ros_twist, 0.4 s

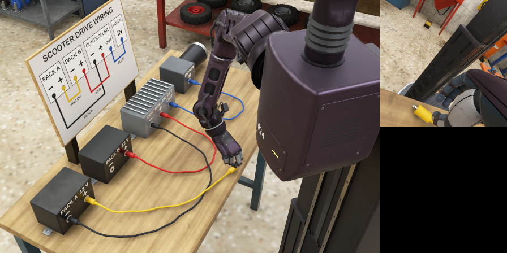R 27 -360 56, -6 -2 -100, -44 90 1, 14, tips 13 28 103, 20 55 104, 5 55 104, -8 34 55, -18 33 49. Base. Camera 421 492 1072, -21 -70 -68, -96 29 0

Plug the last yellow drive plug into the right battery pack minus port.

twist: {linear: {x: -0.007, y: -0.003, z: -0.085}, angular: {x: -0.01, y: 0.00, z: 0.00}}
gripper: {position: 0.022}
thumb: {thumb_x: -0.003, thumb_y: -0.025, thumb_z: 0.008}
index: {index_x: 0.000, index_y: 0.011, index_z: 0.005}
middle: {middle_x: 0.000, middle_y: 0.010, middle_z: 0.006}
ring: {ring_x: 0.000, ring_y: 0.000, ring_z: 0.000}
little: {little_x: 0.000, little_y: 0.000, little_z: 0.000}
cmd_vel: {linear: {x: 0.000, y: 0.000}, angular: {z: 0.000}}
